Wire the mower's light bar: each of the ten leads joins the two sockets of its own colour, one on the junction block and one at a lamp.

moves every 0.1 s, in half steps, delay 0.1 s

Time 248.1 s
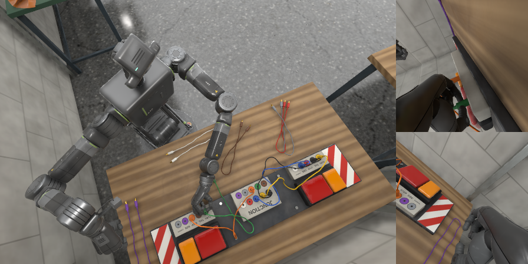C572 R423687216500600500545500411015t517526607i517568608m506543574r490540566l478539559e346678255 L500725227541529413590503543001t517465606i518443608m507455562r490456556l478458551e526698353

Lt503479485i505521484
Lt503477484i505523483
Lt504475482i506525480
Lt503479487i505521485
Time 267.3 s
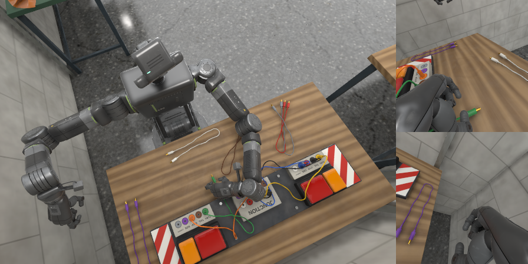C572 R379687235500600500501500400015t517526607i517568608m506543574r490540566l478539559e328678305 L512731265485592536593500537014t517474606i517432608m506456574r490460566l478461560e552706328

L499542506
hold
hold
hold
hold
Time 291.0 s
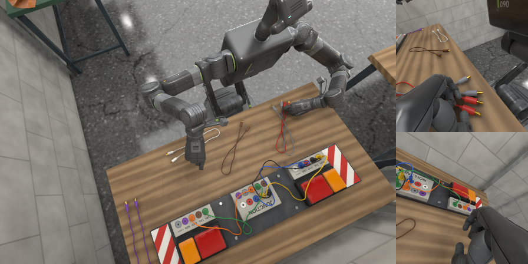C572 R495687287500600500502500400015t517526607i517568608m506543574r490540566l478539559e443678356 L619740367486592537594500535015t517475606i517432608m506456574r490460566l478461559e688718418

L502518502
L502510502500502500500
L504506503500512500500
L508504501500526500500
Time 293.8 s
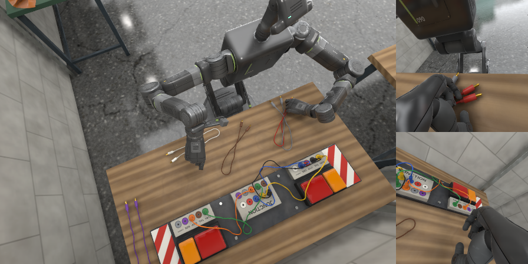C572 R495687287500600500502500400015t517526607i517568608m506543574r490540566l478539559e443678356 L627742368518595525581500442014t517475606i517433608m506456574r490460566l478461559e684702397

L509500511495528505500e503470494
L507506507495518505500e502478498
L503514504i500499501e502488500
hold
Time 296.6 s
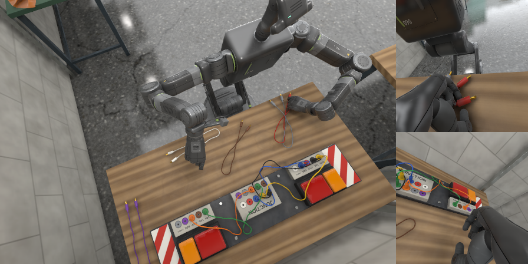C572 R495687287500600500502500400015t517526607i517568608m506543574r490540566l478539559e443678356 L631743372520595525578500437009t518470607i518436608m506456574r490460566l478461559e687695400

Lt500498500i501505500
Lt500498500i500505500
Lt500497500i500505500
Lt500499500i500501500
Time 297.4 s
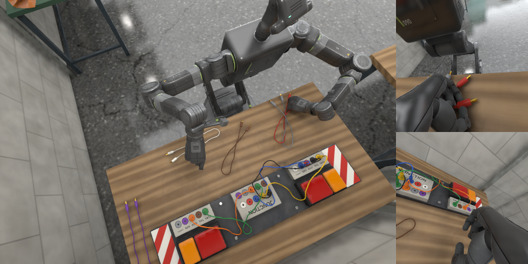C572 R495687287500600500502500400015t517526607i517568608m506543574r490540566l478539559e443678356 L631743372520595525578500437001t518466605i519443607m506456573r490460565l479461558e687696400

L500500502t503473482i505524482m500500497r500500497l500500498
Lm500500497l500500498
Lm500500497r500500497l500499498
hold
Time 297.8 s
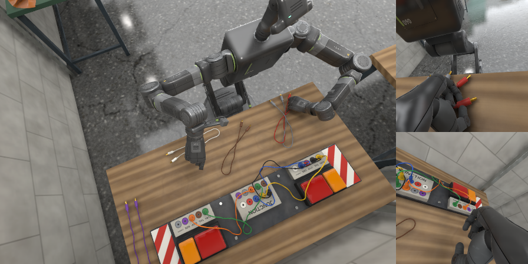C572 R495687287500600500502500400015t517526607i517568608m506543574r490540566l478539559e443678356 L631743372520595525578500437000t518465605i519443607m506456569r490460561l479461555e687696400

Li506525481m500500497r500499497l500499498
L500498502
L500492502m500500497r500499498l500499498
L500480500
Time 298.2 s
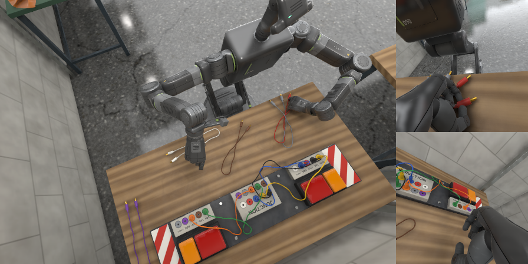C572 R495687287500600500502500400015t517526607i517568608m506543574r490540566l478539559e443678356 L631743372520595525578500437000t518465605i519443607m506456566r490459558l479460553e687696400

L502462500t503478485i505523484m500499498r500499498
L502446500t502482488i504520487m500499497r500499498l500499498
L500432500t501485492i503516491r500499498e501464494
L498418498497498506500t501489494i502513493m500499498e504458501
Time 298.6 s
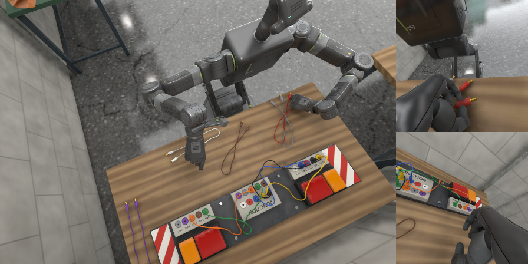C572 R495687287500600500502500400015t517526607i517568608m506543574r490540566l478539559e443678356 L631737372520595525578500437001t518465606i519443607m506455563r490458556l478459551e687693399

L499402494492492513500m500499500r499498499e511456511
L501390492487488520500e513458520
L501386490485488522500t502486491i500514491m500500501r500499500l500500501e513460522
L500382488485488522500t503483489i501517489r500500501e508458517
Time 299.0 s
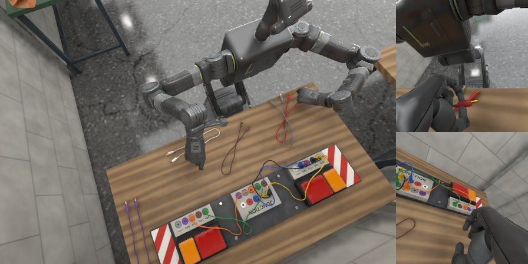C572 R495687287500600500502500400015t517526607i517568608m506543574r490540566l478539559e443678355 L630715369509598520581504442001t517466606i522444608m506454562r490456555l478458550e690682402

L500382486485486520500t503480487i501519487m500501501e504458513
L498384486485486520500t504478485i504521485e501460508
L498384486485486520500t504475483i505523483e497462504
L496384483485486520500t504473480i506525480e496458503
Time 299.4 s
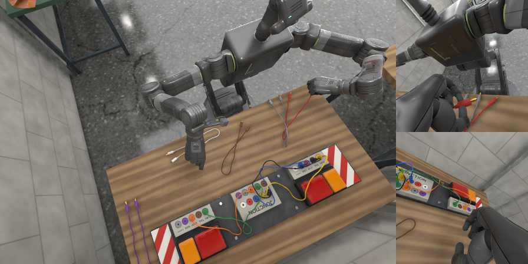C572 R495687287500600500502500400015t517526607i517568608m506543574r490540566l478539559e443678356 L629691366493599509585510449001t518465606i519444607m506455562r490457556l478458551e690674404

L496386483483486518500t504474481e492456499
L496388483483486518500e490460497
L496384483483486518500e488454498
L496386483483484518500
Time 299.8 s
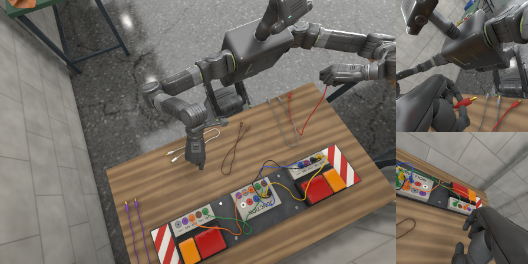C572 R495687287500600500502500400015t517526607i517568608m506543574r490540566l478539559e443678356 L628667361480598496588516456000t518465606i519443607m506455563r490457556l478458551e688664404

L496386483482484518500
L496388483482484518500
L496386481480484515500e478450497
L496386481480482515500e477448503
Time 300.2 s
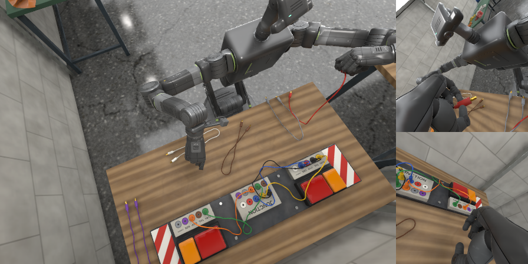C572 R495687287500600500502500400015t517526607i517568608m506543574r490540566l478539559e443678356 L627644356469593481590522464000t519465606i519443607m506455563r490457556l478458551e684655403

L496388483480480517500e476448501
L496386485478480517500e474450501
L498388486476480517500e472448500
L498386486476478517500e471448508
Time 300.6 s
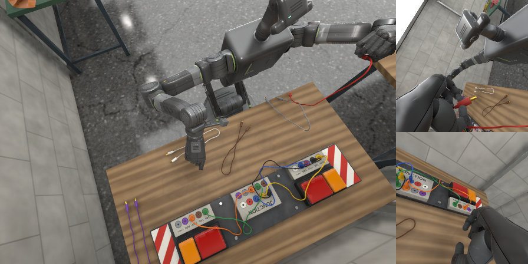C572 R495687287500600500502500400015t517526607i517568608m506543574r490540566l478539559e443678356 L626623352463586466592528472000t519465605i519443607m506455563r490457556l478458551e680647403

L498388486476476517500e470450514
L498392488474474517500
L499396490472474516500
L499404492472474516500
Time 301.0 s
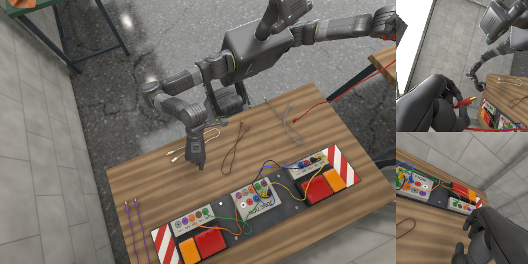C572 R495687287500600500502500400015t517526607i517568608m506543574r490540566l478539559e443678356 L625600347461574445592534482000t519465605i519443607m506455563r490457556l478458551e674636404

L501412494472474516500
L503420496472472514500e496478528
L506428499472472514500e502482533
L506436503472472512500
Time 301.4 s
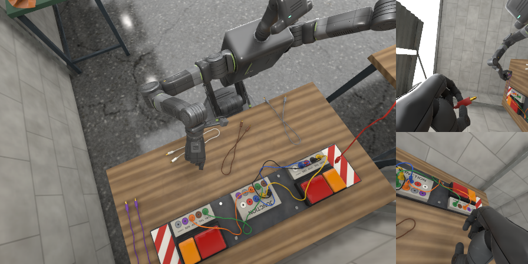C572 R495687287500600500502500400015t517526607i517568608m506543574r490540566l478539559e443678356 L625581344466558426591542491000t519465606i519443607m506455563r490457556l478458551e670630408

L508446503472472512500
L507452505472472512500
L509460505472470510500
L511468510474470511500
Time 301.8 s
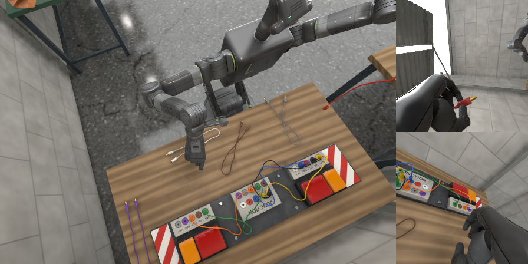C572 R495687287500600500502500400015t517526607i517568608m506543574r490540566l478539559e443678355 L626569344479540411587549501000t519465605i519443607m506455563r490457556l478458551e672628414

L513476510475470509500
L519484511475472509500
L524490515477474507500
L522496513483482506500t502476483i506524482
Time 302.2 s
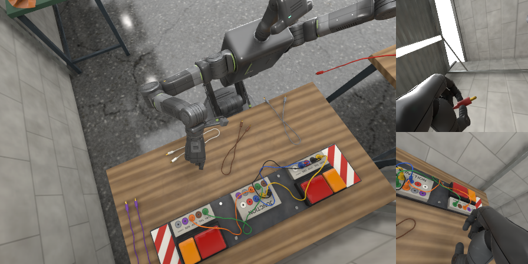C572 R495687287500600500502500400015t517526607i517568608m506543574r490540566l478539559e443678355 L629563345497521402583555510000t519465605i519443607m506455563r490457556l478458551e677630422

L513498508t501480486i505521485m500500499r500500499
L504498503498498500500t501481487i504520486
Lt501485491i504517490m500499499l500500499
Lt500489494i503513493
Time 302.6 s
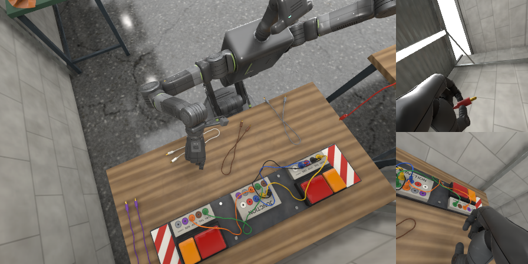C572 R495687287500600500502500400015t517526607i517568608m506543574r490540566l478539559e443678355 L632562346505514401581558512001t518465606i519443607m506455562r490457555l478458550e679632426

Ll501500500
Lt500488493i503513492m500500501
L503500504e501498508
L503500504
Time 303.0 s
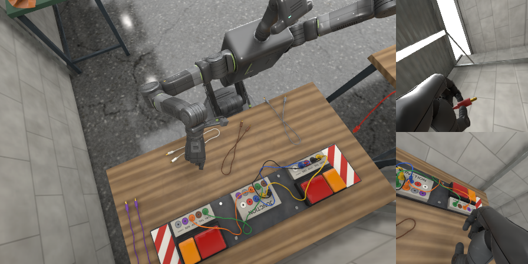C572 R495687287500600500502500400015t517526607i517568608m506543574r490540566l478539559e443678355 L632562346505514401581557512001t518466606i518443608m506454562r490457555l478458550e679632426

hold
hold
hold
hold
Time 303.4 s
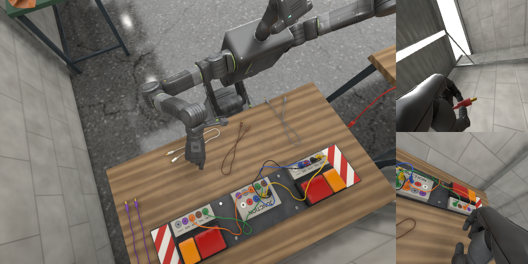C572 R495687287500600500502500400015t517526607i517568608m506543574r490540566l478539559e443678356 L632562346505514401581557512001t518466606i518443608m506454562r490457555l478458550e680632427

hold
hold
hold
hold
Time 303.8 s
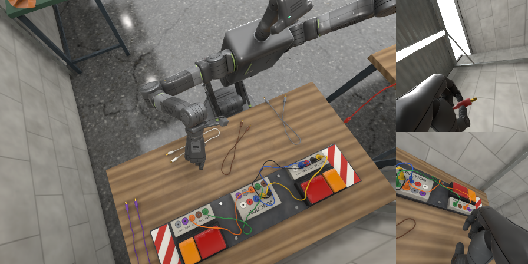C572 R495687287500600500502500400015t517526607i517568608m506543574r490540566l478539559e443678356 L632562346505514401581557512001t518466606i518443608m506454562r490457555l478458550e680632427

hold
hold
hold
hold
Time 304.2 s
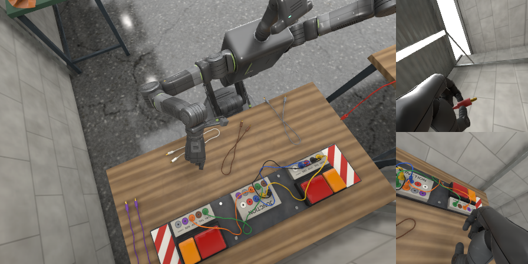C572 R495687287500600500502500400015t517526607i517568608m506543574r490540566l478539559e443678356 L632562346505514401581557512001t518466606i518443608m506454562r490457555l478458550e680632427

hold
hold
hold
hold
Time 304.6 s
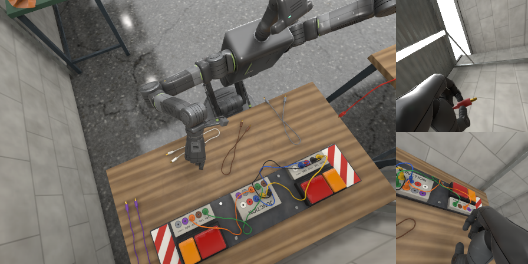C572 R495687287500600500502500400015t517526607i517568608m506543574r490540566l478539559e443678356 L632562346505514401581557512001t518466606i518443608m506454562r490457555l478458550e680632427

hold
hold
hold
hold
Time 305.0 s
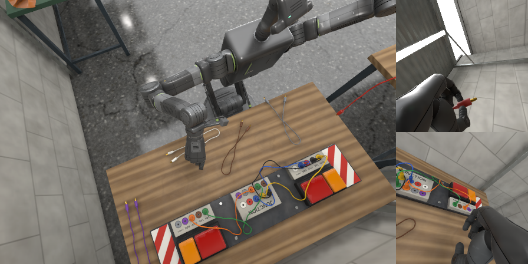C572 R495687287500600500502500400015t517526607i517568608m506543574r490540566l478539559e443678356 L632562346505514401581557512001t518466606i518443608m506454562r490457555l478458550e680632427

hold
hold
hold
hold
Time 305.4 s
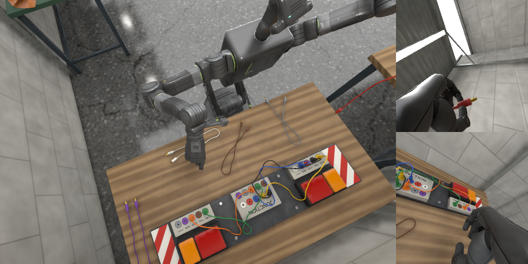C572 R495687287500600500502500400015t517526607i517568608m506543574r490540566l478539559e443678356 L632562346505514401581557512001t518466606i518443608m506454562r490457555l478458550e680632427

hold
hold
hold
hold
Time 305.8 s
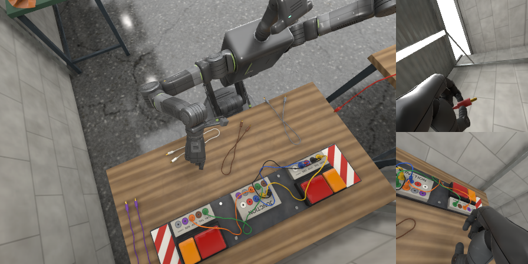C572 R495687287500600500502500400015t517526607i517568608m506543574r490540566l478539559e443678356 L632562346505514401581557512001t518466606i518443608m506454562r490457555l478458550e680632427

hold
hold
hold
hold
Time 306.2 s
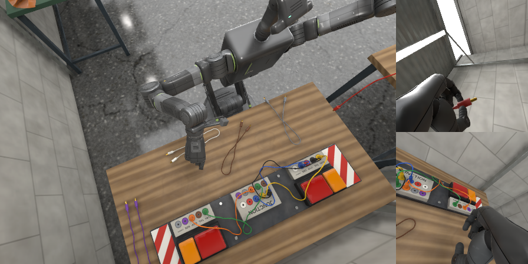C572 R495687287500600500502500400015t517526607i517568608m506543574r490540566l478539559e443678356 L632562346505514401581557512001t518466606i518443608m506454562r490457555l478458550e680632427

L502538500
L501578494500498500500
L502604484500494498500e540550532
L501604476503488494500t501485491i503516490r500500501l500500501e528536532
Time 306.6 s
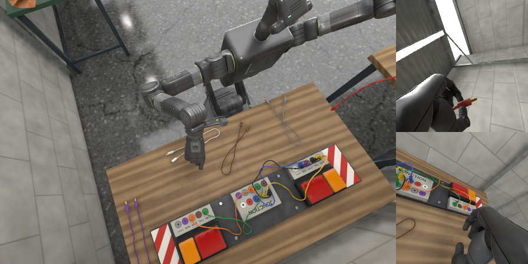C572 R495687287500600500502500400015t517526607i517568608m506543574r490540566l478539559e443678356 L632573345506514401581557513001t518466606i518443608m506454562r490457555l478458550e685639431

L496604469505484491500t501482489i504518488e519524527
L493604463506480489500t502479487i505520485
L491602459508476487500t503477484i505522482
L494602453510474487500t503475482i506524480
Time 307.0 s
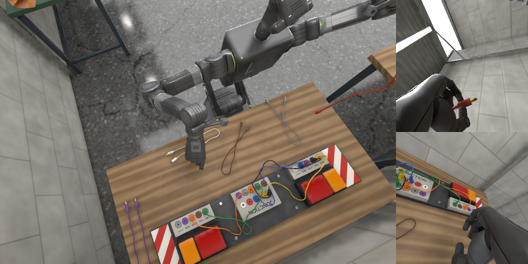C572 R495686287500600500502500400015t517526607i517568608m506543574r490540566l478539559e443678356 L632592339517516403582552523001t518465606i519444608m506454562r490457556l478458551e688643434

L492600451510474487500t503474481i506525480
L493600449510472487500t503474481e492494467
L495596447510472487500i506525479e487490458
L493596447510472487500e483490445
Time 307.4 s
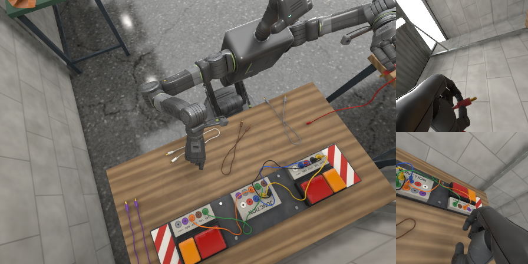C572 R495687287500600500502500400015t517526607i517568608m506543574r490540566l478539559e443678356 L631613329536520409580543541001t518465606i519443608m506454562r490457556l478458551e688643430

L493596445511470489500e478490435
L493596445513470490500t502478485i505523483r500500499e471488428
L493598445513470490500t502481488i504520486m500500499l500500499e466490423
L493598445513472490500t501485491i503517489e456492418
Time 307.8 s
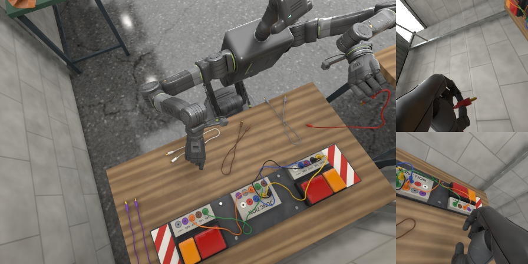C572 R495687287500600500502500400015t517526607i517568608m506543574r490540566l478539559e443678356 L630634318556523420573532561001t518465606i519443608m506454562r490457556l478458551e683641417

L495598445513472492500t501489493i503513492e453498415
L495596445515470492500l501500500e449504413
L495598447515470494500m500500501e443510412
L493600447515472494500t501486492i503515491e439518413
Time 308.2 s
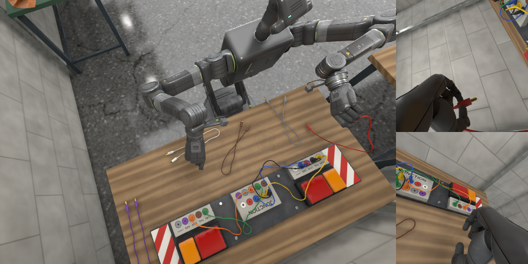C572 R495687287500600500502500400015t517526607i517568608m506543574r490540566l478539559e443678356 L630654306572526436560521577001t518465606i518443608m506454561r490457555l478458550e675640400

L495598449513474496500t501483490i504517489l500500501e440526419
L496600453515474496500t502481488i505519486e442534424
L496600457514474498500i504519487e443544428
L495602459512476498500t502484490i504516489e440550432
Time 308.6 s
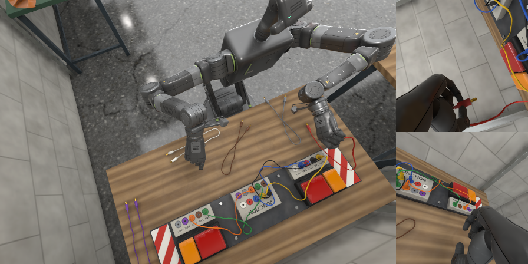C572 R495687287500600500502500400015t517526607i517568608m506543574r490540566l478539559e443678355 L629676296584529455544510589001t518465606i519444608m506454562r490457555l478458551e663646383

L497604461512478498500i504517489e444554438
L498604467510480499500t502481488i504519487e447560447
L499596478506488501500t502478485i505521484e461560459
L500586486502496500500t502478486e477554473
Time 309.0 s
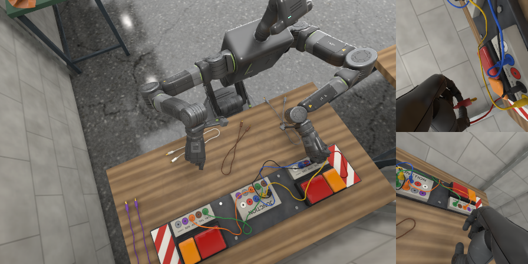C572 R495687286500600500502500400015t517526607i517568608m506543574r490540566l478539559e443678355 L628701287591532474527501596001t518465606i519444608m506454562r490457555l478458551e650660368

L501572494t502482489i504518488m500500499r500499499l500500499e486544482
L500560498t501487493i503514492
L500534500t501488493i503513492
L500512500l501500500
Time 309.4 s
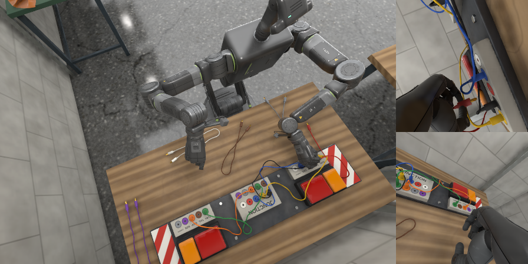C572 R495687287500600500502500400015t517526607i517568608m506543574r490540566l478539559e443678356 L628715285591532475527500596001t517465606i518443608m506454562r490456555l477458550e648667366

Lm500500501r500501501
hold
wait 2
L502496502
L502494502
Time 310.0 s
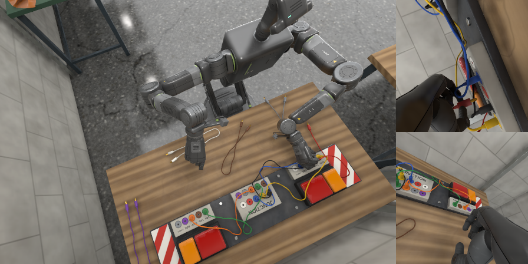C572 R495687287500600500502500400015t517526607i517568608m506543574r490540566l478539559e443678356 L628716285591532475527500596001t517466606i518443608m506454562r490457556l478458550e648668366

hold
hold
hold
L500506502496500499500
L498514502492500499500
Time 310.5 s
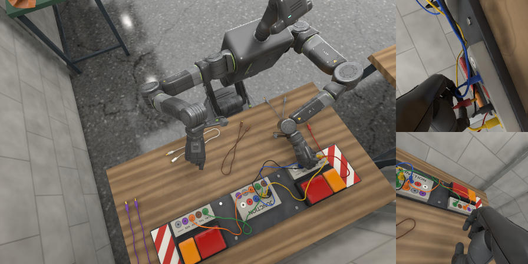C572 R495687287500600500502500400015t517526607i517568608m506543574r490540566l478539559e443678356 L628715285591532474527500596001t517466606i518443608m506454562r490457556l478458550e648667366

L498520502488500498500
L498518502488500498500
L499514504t502486493i503514492l500500501
L500508502t502484492i503516491
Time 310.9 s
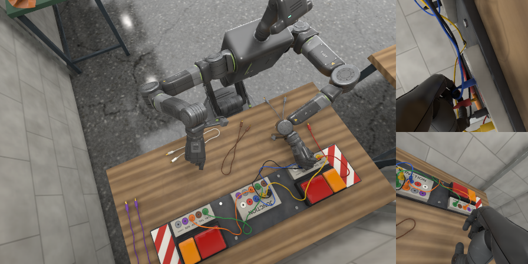C572 R495687287500600500502500400015t517526607i517568608m506543574r490540566l478539559e443678356 L628719285592529472527507596001t517466606i518443608m506454562r490457556l478458550e647671365

L502506500t502482489i504518488
L503504496t503479487i505520486
Lt503476484i505523483
Lt504474482i506524481
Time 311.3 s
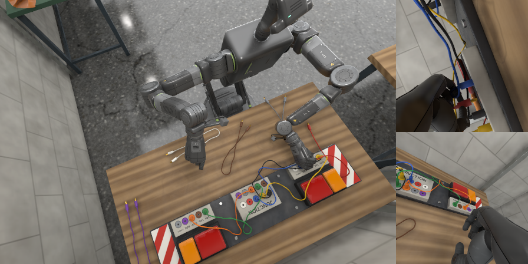C572 R495687287500600500502500400015t517526607i517568608m506543574r490540566l478539559e443678356 L628720284592529472527508596001t518466606i519444608m506454562r490457556l478458551e647672365

Lt504471479i506526478
hold
hold
Li506527478
